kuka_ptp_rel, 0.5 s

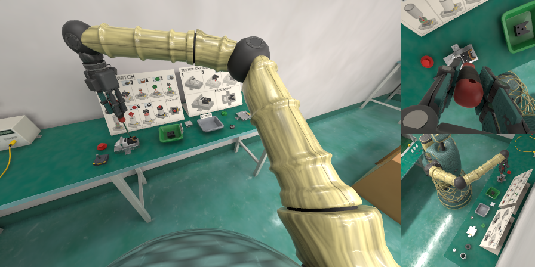R joints 114 0 90 82 -67 -94 -71, 642 280 216, 1 0 -100, -45 -89 0, 31. Torso joints 439. Head -6 41. Camera 134 -9 496, 75 -8 -66, -10 -99 0

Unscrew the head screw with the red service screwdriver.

PTP_REL {A1 -4.49, A2 -0.20, A3 5.38, A4 0.11, A5 -5.11, A6 -4.41, A7 -55.22}
GRIP(0.0)
SET_torso({t1 1.4})
